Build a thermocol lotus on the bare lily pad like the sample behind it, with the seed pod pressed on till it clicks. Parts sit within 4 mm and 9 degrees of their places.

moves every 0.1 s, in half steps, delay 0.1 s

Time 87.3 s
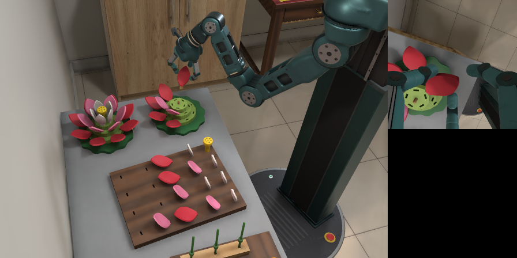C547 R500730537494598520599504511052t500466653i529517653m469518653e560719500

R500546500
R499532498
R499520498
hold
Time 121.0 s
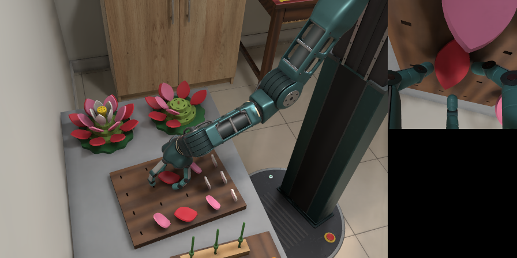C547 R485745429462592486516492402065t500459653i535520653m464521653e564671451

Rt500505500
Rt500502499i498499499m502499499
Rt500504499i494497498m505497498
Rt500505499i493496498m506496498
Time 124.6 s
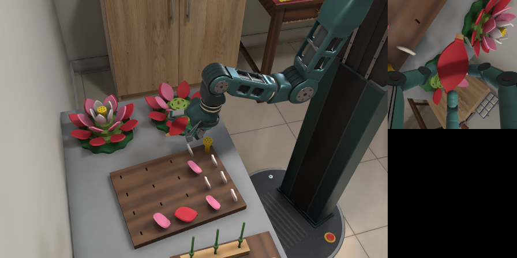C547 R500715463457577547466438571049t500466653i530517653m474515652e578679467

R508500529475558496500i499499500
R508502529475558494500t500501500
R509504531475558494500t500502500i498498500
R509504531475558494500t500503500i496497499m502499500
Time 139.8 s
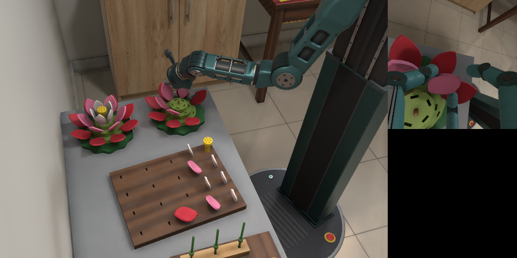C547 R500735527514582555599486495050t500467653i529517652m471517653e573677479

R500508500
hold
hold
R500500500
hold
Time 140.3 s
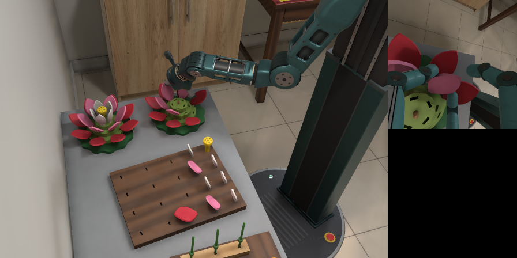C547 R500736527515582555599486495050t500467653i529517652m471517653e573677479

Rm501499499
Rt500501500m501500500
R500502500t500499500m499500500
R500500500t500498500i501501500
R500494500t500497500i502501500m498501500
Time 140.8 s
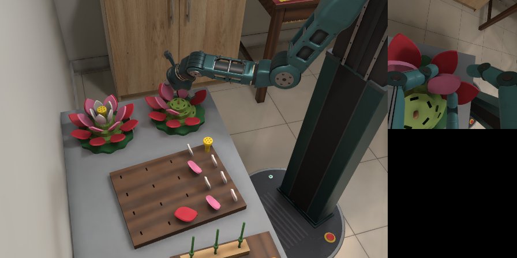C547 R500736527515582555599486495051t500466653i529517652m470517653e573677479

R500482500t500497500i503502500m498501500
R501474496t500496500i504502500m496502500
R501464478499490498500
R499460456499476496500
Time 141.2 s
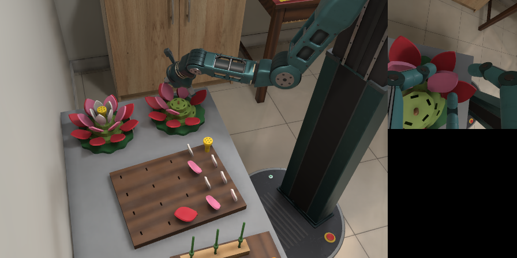C547 R500732526514582555599486496059t500462653i532519652m467519653e574678479

R499462426501460496500
R500468403500448494500
R502476391499440492500m500500499
R501480387499438492500
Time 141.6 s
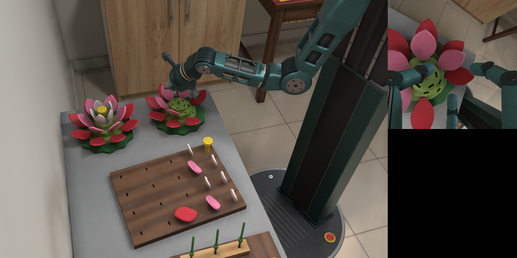C547 R499724509499582557594482528061t500461653i533519652m466520653e583680474

R499486388499438492500
R499490388499438490500
R499494388497438491500
R498494386497436492500
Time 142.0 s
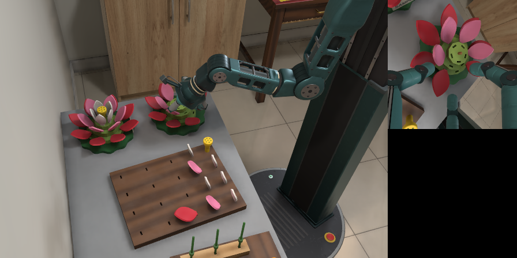C547 R499721484478583551569477568061t500461653i533519652m466520652e589681471

R498496386497436492500
R499500388497438491500
R497500389499438490500
R497502389499438492500
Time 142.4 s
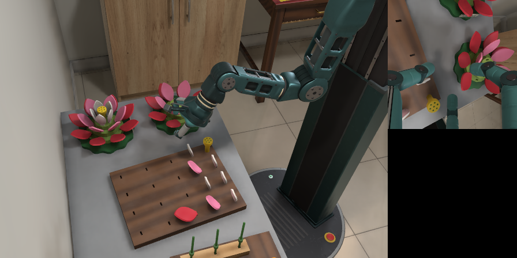C547 R498720458462585536529474592061t500461653i533519652m466520652e587681469

R497504389497438492500
R496506387497436491500
R497508389497438491500
R496510391497438492500
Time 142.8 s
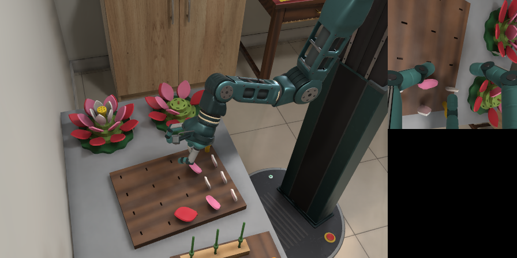C547 R498721433455588515481475595061t500461653i533519652m466520652e579679464

R495514396497440492500
R498518403499446492500
R498520416499452492500
R498520429498458494500
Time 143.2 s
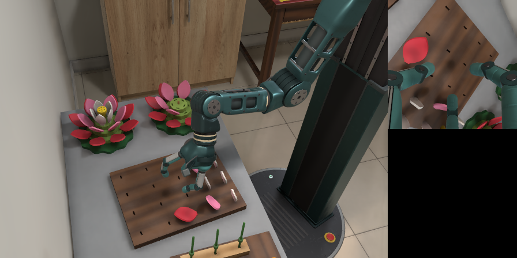C547 R497725410458591495442477578061t500461653i533519652m466520652e568674456

R497522444499468496500
R499524460499478496500
R500522477497486499500
R501518491
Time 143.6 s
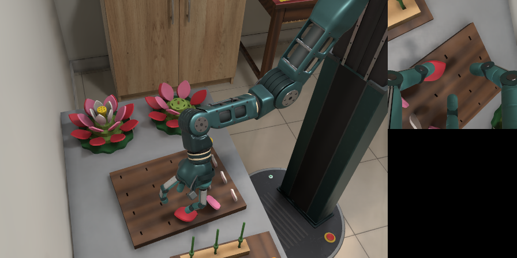C547 R497730399463592486425480563061t500461653i533519652m466520652e562670451

R501510497500498500500
hold
hold
R501510502t500499499i502501500m499501500
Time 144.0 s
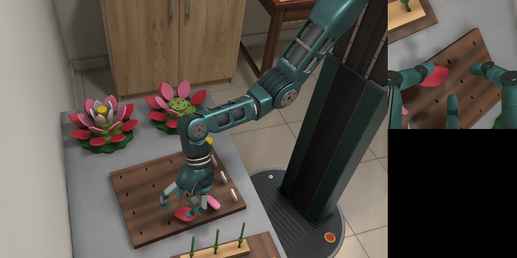C547 R497732398463592485424480562061t500461653i533519652m466520652e562669450

R501520502
R501534502t500499500
R501544502502500499500
R503542501
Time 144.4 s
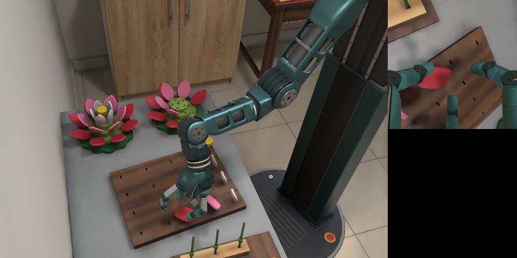C547 R497737398463592485424480562064t500460652i535520652m465520652e561669450

R502536499
R500526500
R500516500
R500508500
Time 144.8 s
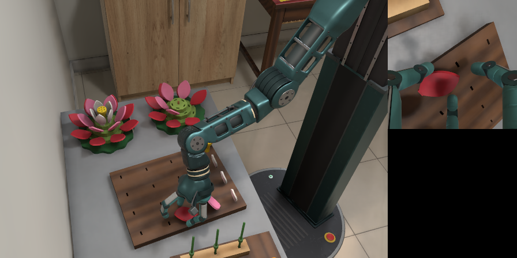C547 R497744398463592486424479561064t500459653i535520652m465520652e559668449

R500502500
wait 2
Rt500506500i496498501m504498501
hold
Rt500506500m504498500
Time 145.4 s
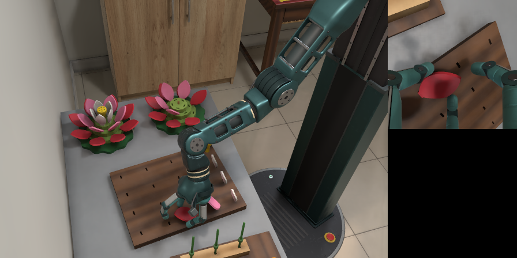C547 R497745398463592485424479562060t500462653i534519652m466519653e559668449

Rt500502499i499499499m502499499
Rt500505498i495497498m506496498
R500500500t500506498i494496498m508495498
R500498500
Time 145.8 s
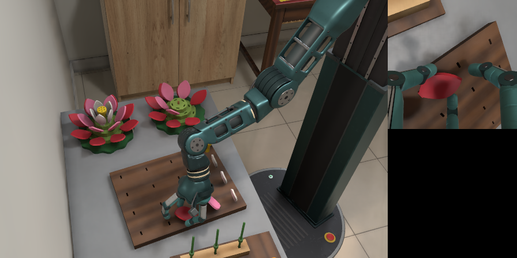C547 R497745398463592485424480562054t500465652i529517652m468518652e559668449

R503496501t500506499i496498499m508495498
R504490501
R503482501
R501474502
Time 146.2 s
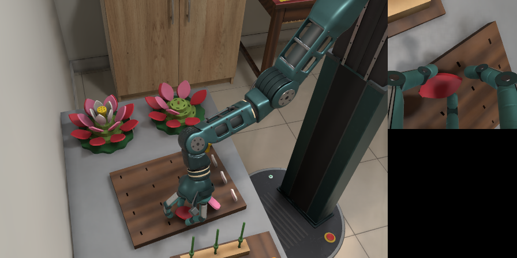C547 R498743398463592485424480562048t500466652i525514650m470517652e561669450

R500466500
R501458504501498502500
R503450514499496504500t500504499i501500501m505497499
R508446535502488512500t500503499i502501501m503498499
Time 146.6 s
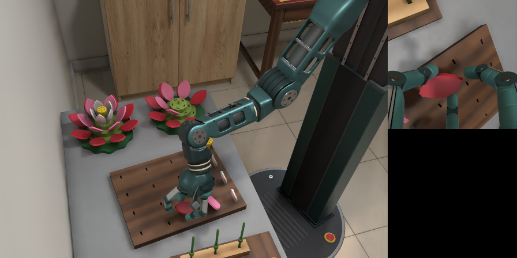C547 R498735399463592485423479561047t500467652i525514650m471517652e564671452

R515444567506476523500t500502499m502499499
R522452592509464531500t500501500i503502501m501499500
R525466608511454537500
R525480612515450537500t500503500i500500499m504498499
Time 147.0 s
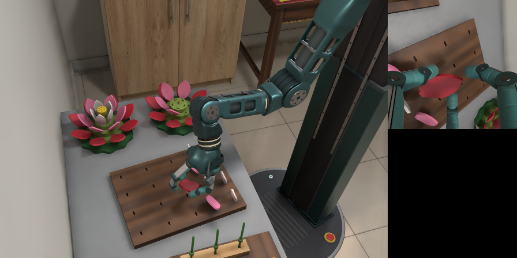C547 R501724415450584479418462542049t500467652i527516652m470517652e577678463

R522490611518448534500t500504499i498499499
R520496605520448531500t500505499i497498499m505497498
R521500601523446528500t500503499i499499500m504497499
R520502599526444525500i500500501m503498500
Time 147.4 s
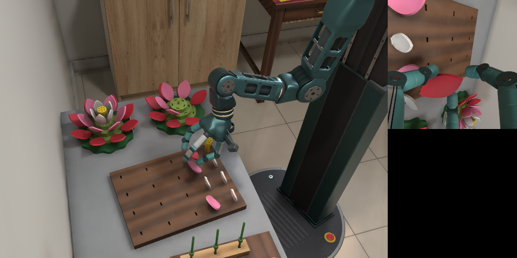C547 R506721438441573467422438504047t500468652i526515651m471517652e591681471

R519504595526444520500t500502500i502501501m502498500
R517506591527442516500m502499500
R516508588529442511500t500501500i502501500
R515510584530442506500
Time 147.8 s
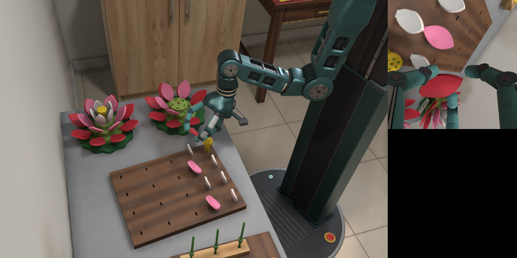C547 R510721458447572456439431461049t500467653i527516652m470517653e594682473

R513510580530442502500m502499499
R512510576530442496500
R511510573531442491500
R510512571530444487500m501499500
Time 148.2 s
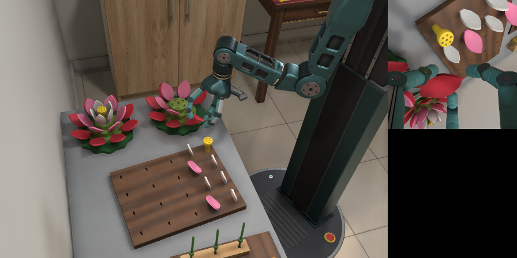C547 R514723475467582453465443425050t500467653i528516652m470517652e588681476

R511512566530444483500
R509512562529446479500i501500501
R508514559527448474500
R507516557525450470500t500501500
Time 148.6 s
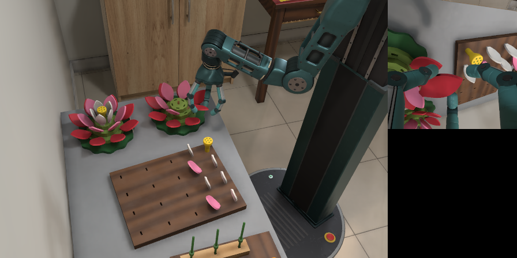C547 R517727490498593464495464407051t500467653i529517652m470518653e578679478

R507516550523454469500
R507516544519458470500
R504516537515466471500
R504520528511474477500
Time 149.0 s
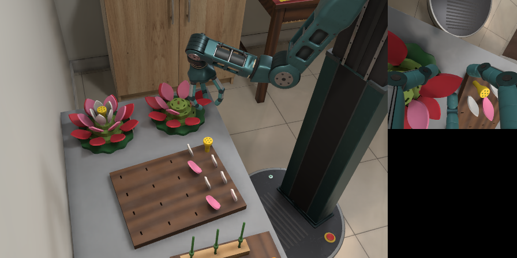C547 R519730502529594483520477405051t500467653i529517653m470518653e569676480

R503526520509480482500
R502526512505488490500
R501522504503496497500
R500516500
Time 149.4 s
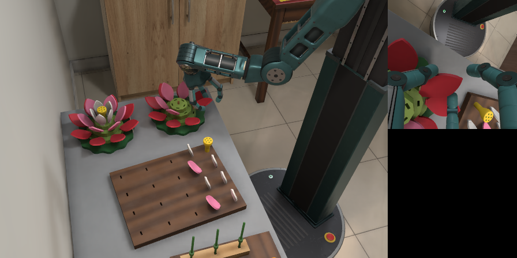C547 R520735506542590493530479407051t500467653i529517653m470518653e566674480

hold
hold
hold
R503506501497498503500
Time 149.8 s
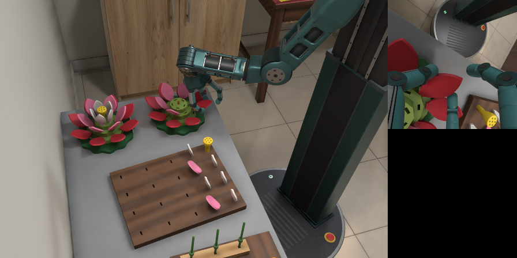C547 R520737506542591493529479407051t500467653i529517653m470518653e566674480

R503512501495496504500
R503514501497496503500
R500510500
R500506500
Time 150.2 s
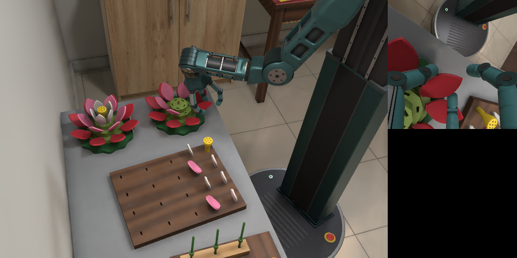C547 R521739506540591492532478408051t500467653i529517653m470518653e567675480

R498504501
R500504500
R499502498
R499502498
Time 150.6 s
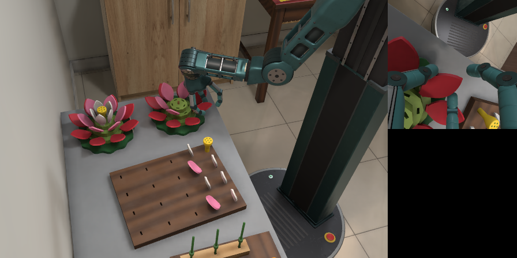C547 R520740506540591492532478408051t500467653i529517653m470518653e567675480

R499502498
R500504500
hold
hold
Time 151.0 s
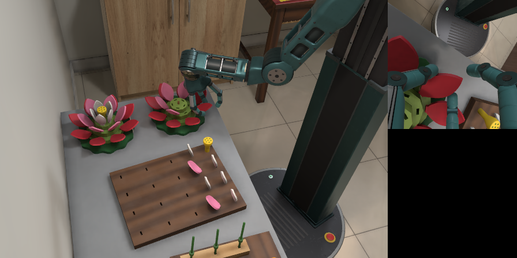C547 R520741506540591492532478408051t500467653i529517653m470518653e567675480

R500502500
hold
R500500500
hold
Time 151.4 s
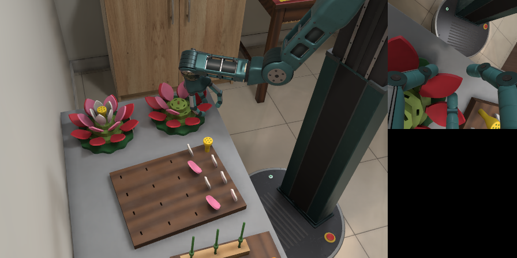C547 R520741506540591492532478408051t500467653i529517653m470518653e567675480

R500504500
R500510500499500498500
R500510500
R500508500
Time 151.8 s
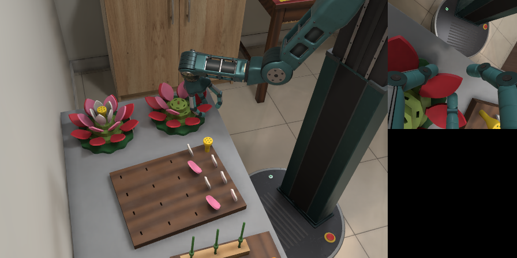C547 R520743506541591492532477408051t500467653i529517653m470518653e566674480

hold
hold
hold
R500502500t500501500m501500500
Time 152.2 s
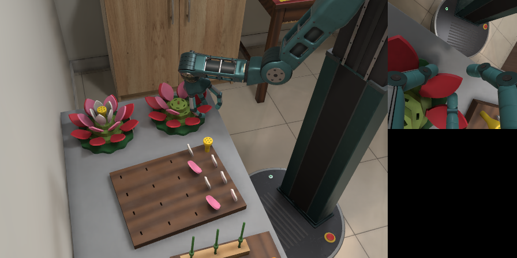C547 R520743506541591492532477408051t500467653i529517653m470518653e566674480

Rt500501500
R498498501t500499500i501501500m499501500
R498494501t500498500i502501500m498501500
R500484500t500497500i503502500m498501500
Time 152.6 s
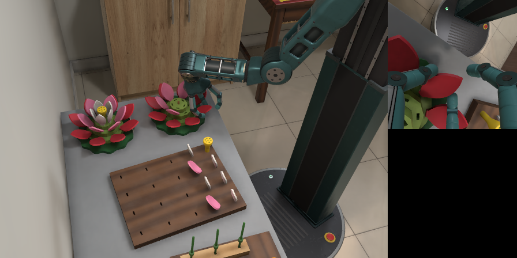C547 R520743506541591492532477408054t500465653i530517653m468518653e566674480

R501472497t500497500i503502500m497502500
R500462487500498500500t500495500i504502500m497502500
R499458473500496500500t500497500m498501500
R496460440499488504500
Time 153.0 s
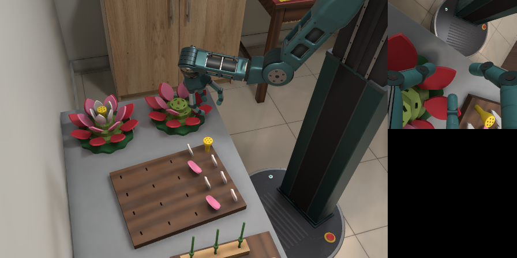C547 R520735503540591492533478408062t500461653i534519653m465520653e568675479

R490466406500482506500
R489474385500478506500
R489480379500478506500
R490486376499478504500
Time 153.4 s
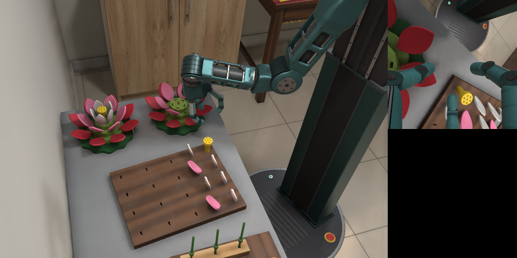C547 R518729480536593499549481415063t500461653i534520653m465520653e571677470

R490490376498476505500
R488494375498476507500
R488496377498478507500
R490500383498478507500
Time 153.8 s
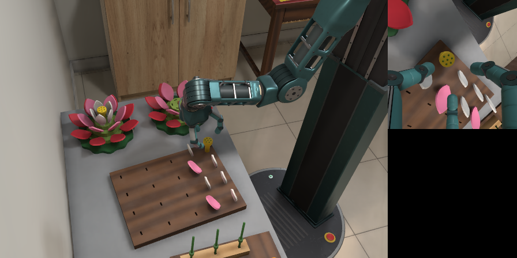C547 R515727453531595505564483425063t500461653i534520653m465520653e570675461

R492504388498478507500
R493506403498482507500
R496510421498486505500
R500514439499488503500
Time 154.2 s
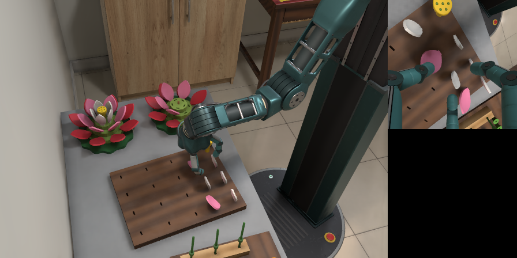C547 R514729431525596509575486435063t500461653i534520653m465520653e568672451

R499516454499490503500
R501516472499494503500
R502514487
R501510497
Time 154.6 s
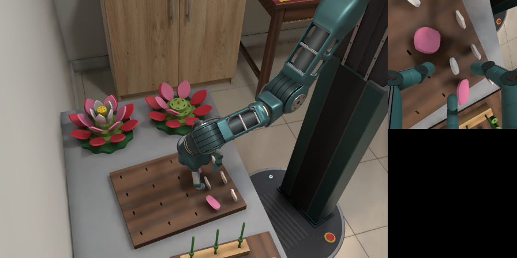C547 R514732424524597510578487439063t500461653i534520653m465520653e567671447

hold
hold
hold
Rt500505500i497498500m503498500
R502502499t500510500i492496500m508495500
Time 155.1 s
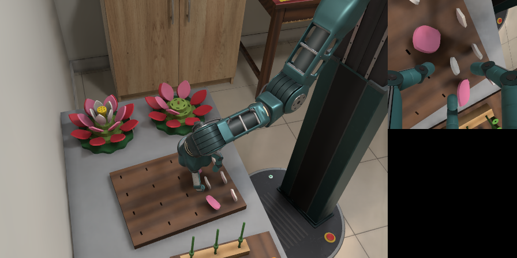C547 R514733424523597510578487439063t500461653i534520653m465520653e567671448

R503506501t500514500i489494500m511493500
R503508501t500514500i489494500m512493500
R503510501t500507499i490494499m507496499
R503512501499500503500t500504499i495497499m506497499
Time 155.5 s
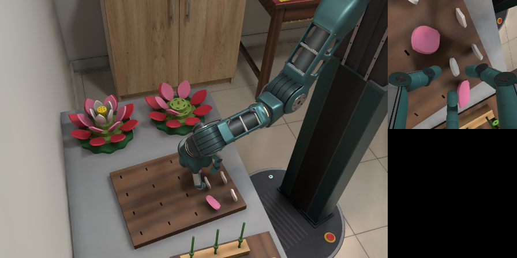C547 R514734425524597510578487439035t500476653i524514653m477513653e567671448

R503514501t500503499i499499499m502499499
R504516501t500506498i496498498m506497498
R505518502t500501500i499499501m502499500
R505520502t500501500i498499500m503499500
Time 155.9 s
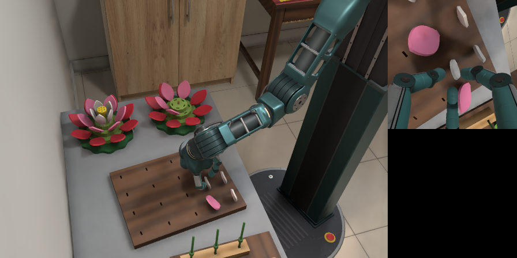C547 R515738425523597509578488439025t500481651i519511651m482511652e568672448

R505518502t500503499i495497498m505497498
R504516501t500498501i500500501m500500501
hold
hold
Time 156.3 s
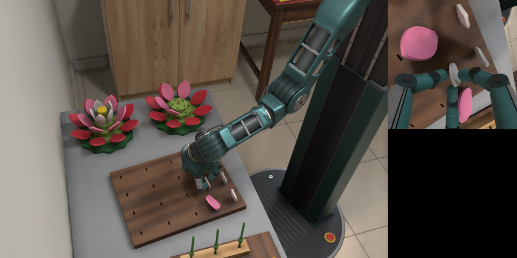C547 R516741425523597509578488439021t500481652i517510652m484509652e569672449

Rm498501500
hold
Rt500503500i497498500m503498500
Rt500506500i495497500m504498500
Ri495497499
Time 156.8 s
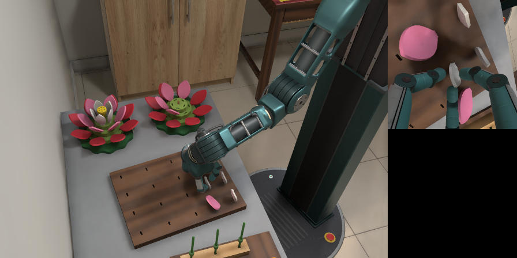C547 R516741425522597509578488439021t500481653i516509653m484509653e569672449

Rt500506500i494497500m505497500
Rt500505500i495497500
Rm504498500
Rt500504498i495497497m505497497
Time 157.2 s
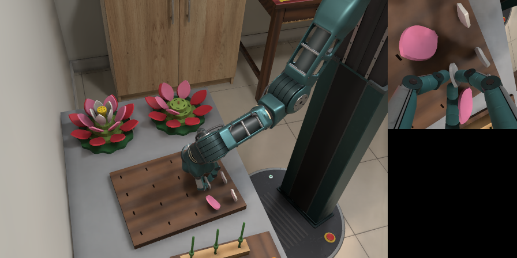C547 R516741425522597509578488439009t500488653i511506653m488507653e569672449

Rt500506497i492496495m507496496
Rt500505498i494497497m505497498
R500498500i494497497m504498498
R501494502t500504498i494496497m504498498
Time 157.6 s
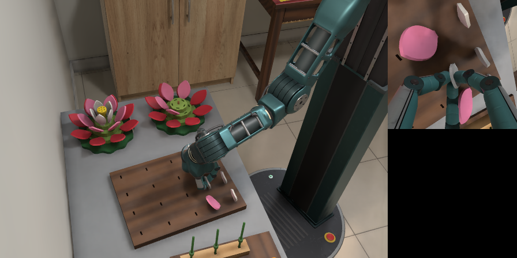C547 R516741425522597509578488439005t500490652i510506652m491505652e569672449

R501486502
R500476500t500503499i495497498m502499499
R500468500
R499464503t500503499i494496497m503499499
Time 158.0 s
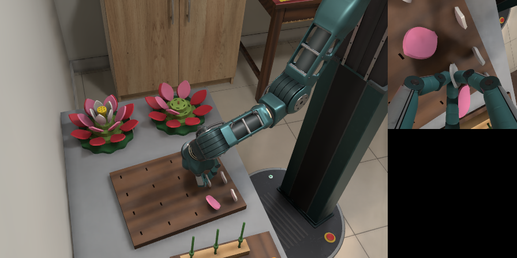C547 R516736425522597509578488439005t500490652i510506653m491505651e569673449

R495462515500502500500i495497497m502499499
R489462534t500501499i496498498m501500500
R476462559500504500500i497498498m501500500
R467462582501506502500i498499498m500501500
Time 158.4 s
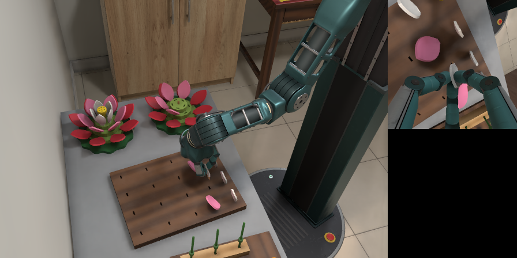C547 R513728433522597509577488438005t500490652i510506652m490506652e569674453

R462464598499506503500t500501500i498499499m500501500
R461466607499506503500i496498498m501500499
R458470610501506502500t500503498i494496497m504499498
R458474610501506504500m504499498
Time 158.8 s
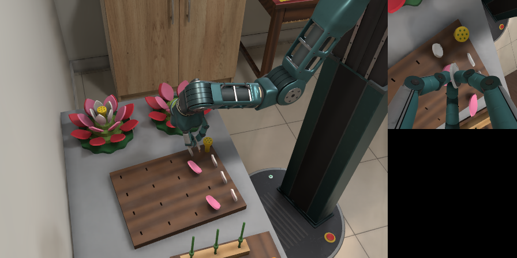C547 R505720456521598507574489434005t500490652i510506652m490506651e567674461

R458478608499508504500i495497498m503499499
R456482611499508504500t500503499i494496497m504499499
R457486613501506504500i493496496m504499498
R457490613501506504500t500504499m504499498
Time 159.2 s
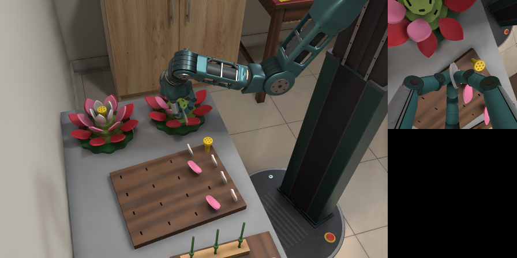C547 R495716480519598505571490430004t500490652i510506652m491505651e561672470

R459496606499506504500m504499498
R462502598499506504500t500503498i495497497m503500499
R468510583t500502499i496497498m502500500
R475520568501504502500t500501499i497498498m501501500
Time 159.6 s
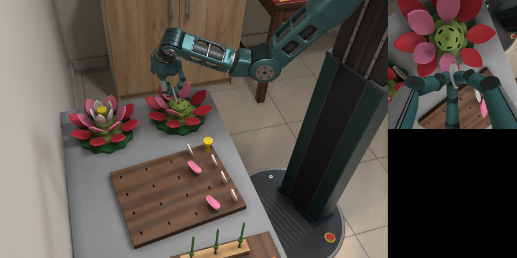C547 R487717502517599503568491427004t500490652i510506652m491505651e554668479

R484530544i496497498m502501499
R491534522501502502500m502501499
R496530508i495497497m502500499
R499522503t500504498i493496496m504500498
